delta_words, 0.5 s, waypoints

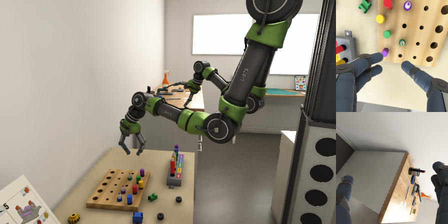R 84 273 1354, -62 54 56, -40 -84 37, 126, tips 0 -75 146, 12 74 147, -12 74 147. L -151 432 871, 8 100 -1, -99 9 11, 30, tips 0 24 146, 12 -23 147, -12 -23 147. Base. Camera 594, 0 28 96, 100 0 0

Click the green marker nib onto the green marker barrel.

R right 0i500500500m500500500 L left 24 down 77 near 8 tipleft 1 close 1t500500500i500500500m500500500 B500500500
